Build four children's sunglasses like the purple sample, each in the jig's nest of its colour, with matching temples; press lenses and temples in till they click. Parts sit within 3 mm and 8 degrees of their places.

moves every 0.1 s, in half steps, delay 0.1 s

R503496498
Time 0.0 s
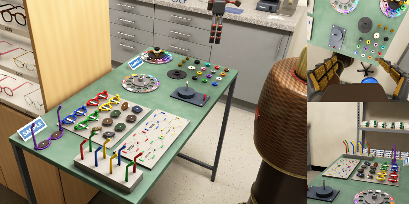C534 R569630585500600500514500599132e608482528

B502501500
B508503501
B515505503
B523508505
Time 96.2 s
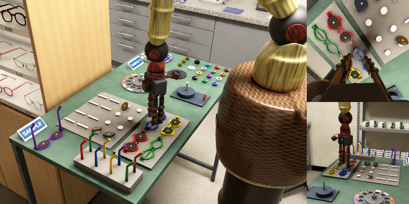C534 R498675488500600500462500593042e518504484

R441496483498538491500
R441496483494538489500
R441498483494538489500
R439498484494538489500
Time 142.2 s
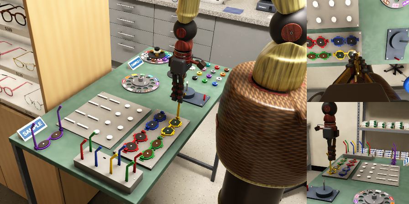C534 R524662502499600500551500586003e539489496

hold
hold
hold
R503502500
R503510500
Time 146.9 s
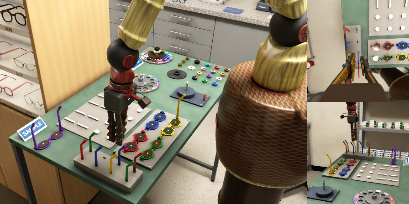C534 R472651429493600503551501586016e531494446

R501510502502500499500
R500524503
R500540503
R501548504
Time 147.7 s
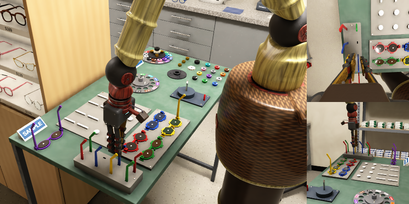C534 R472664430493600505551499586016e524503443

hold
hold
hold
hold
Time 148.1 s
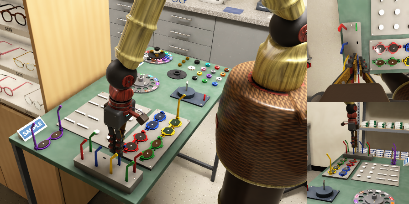C534 R471665430493600505551499586003e524503443

hold
hold
hold
hold
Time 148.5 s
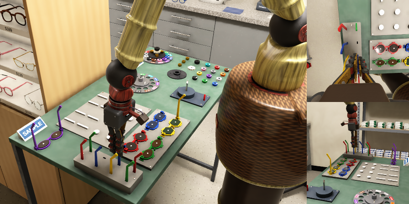C534 R471665430493600505551499586003e524503443

hold
R502496503
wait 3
R502478503
R502456503
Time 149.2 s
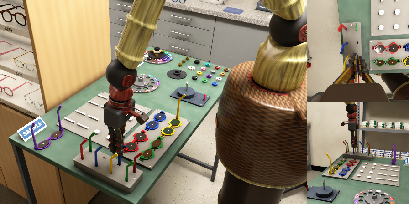C534 R471664430493600505551499586003e524503443

R504428505
R508416514
R519430543499500498500
R534458575
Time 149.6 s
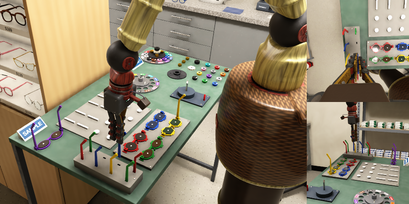C534 R473649434493600504551500586003e533492448

R543484599
R545492605500500497500
R547498604500500497500
R548498602500500497500
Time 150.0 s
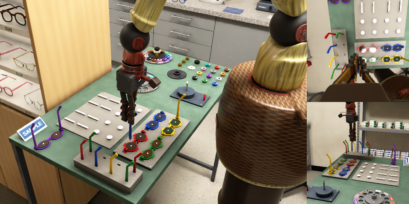C534 R482647454494600503551501586003e537487460

R550498601500500497500
R551496603500500497500
R549496604500500497500
R548498605500500497500
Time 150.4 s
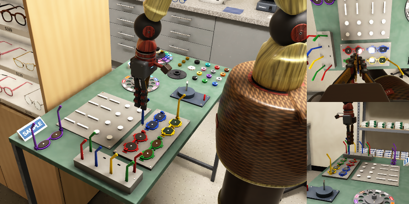C534 R492647475496600502551501586003e541484472

R547498604500500497500
R548498602
R547498604500498497500
R547498601
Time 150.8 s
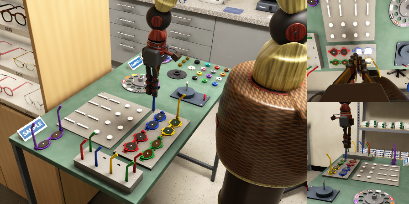C534 R501647496497600500550501586003e545483485

R540500586502500496500
R532500566502500496500
R521502542
R511504524
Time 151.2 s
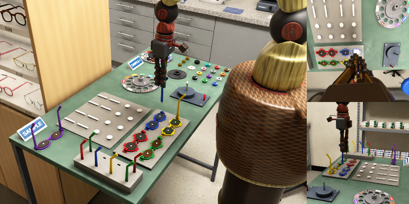C534 R508648510499600500550501587003e548483493

R505502509
hold
hold
hold
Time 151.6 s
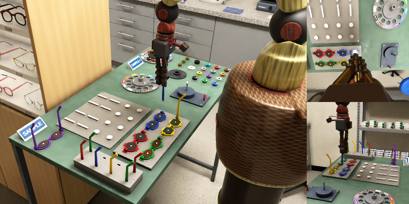C534 R508649511499600501550500587003e547484494

hold
R503498500
hold
R502498499
R502498499
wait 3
R503516498
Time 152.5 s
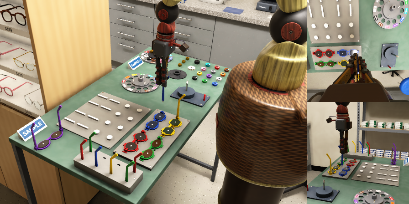C534 R508649511499600501550500587003e547484494

R503534498e461528515
R502544499e455534518
R498538501e461532515
R503530500e472528512
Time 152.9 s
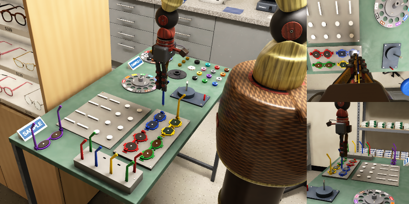C534 R508656511499600501550500587003e540489497

R504518499e481520508
R504512499e484516505
R504508499e485514504
R502506499
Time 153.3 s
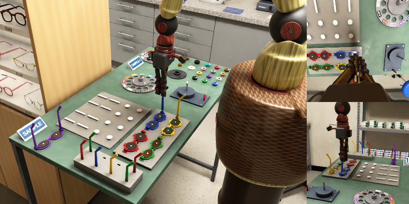C534 R508661511499600501550500587003e537492498

R502506499
hold
hold
hold
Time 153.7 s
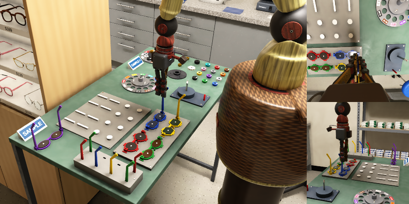C534 R508661511499600501550499587003e537492498

R502500499
R500496497
hold
R502498499
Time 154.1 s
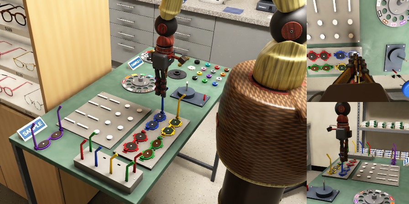C534 R508661511499600501550500587003e537492498

R503502500
R503504500
hold
hold
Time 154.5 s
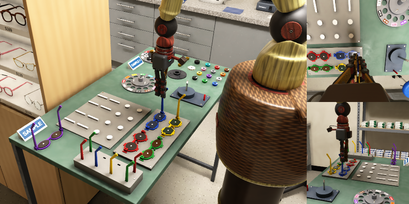C534 R508662511499600501550500587003e536493498

hold
hold
hold
R502496499
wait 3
R502502499
R502508499
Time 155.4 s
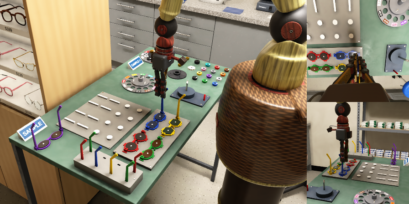C534 R508662511499600501550500587003e536493498

R502518499
R502526499
R503528498
hold
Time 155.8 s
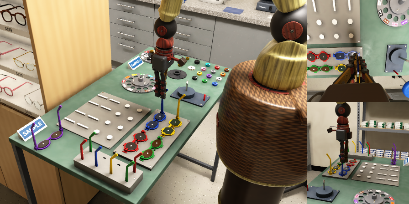C534 R508663511499600501550500587003e535494499

hold
R502514499
R503500498498500501510
R504498499498500501504
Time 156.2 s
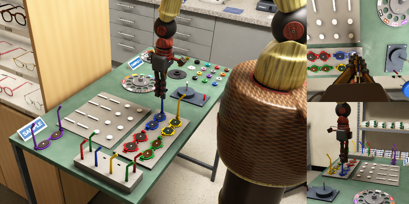C534 R508663511500600501550499587003e535494499

hold
hold
hold
hold
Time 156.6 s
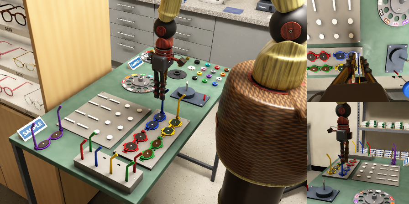C534 R508663511500600500550500587015e536494499

R502496499
hold
hold
hold
hold
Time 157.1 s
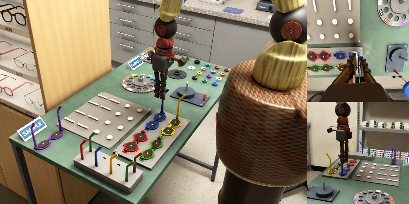C534 R508663511499600500550500587010e536493499

R503478500
R502458499
R500432497
R497420487500500500506
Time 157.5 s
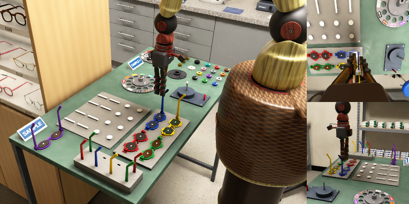C534 R508655511499600500550500587010e541488496

R475436459
R454466426
R441490406502500499500
R436496403
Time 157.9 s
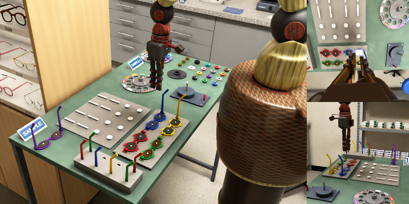C534 R500647498499600501550499587016e544483486

R438498403500500503500
R443498405
R447498407
R444498407
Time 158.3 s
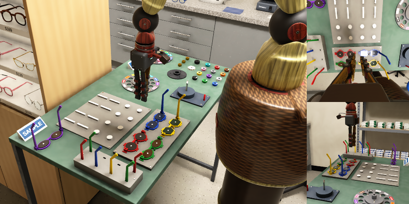C534 R487647479498600502550499587016e538486474

R443498405500502503500
R440498405
R441498406
R441498409
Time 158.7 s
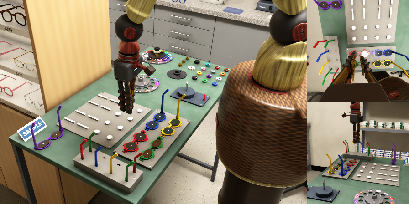C534 R474647459498600503551499586016e533490463

R443498410
R443498410500500503500
R442498408
R443500410
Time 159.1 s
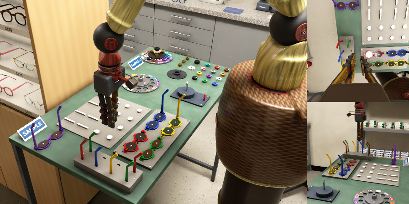C534 R462647440497600504551498586016e528495453

R454508426
R467514449500500503500
R483516472
R494514489
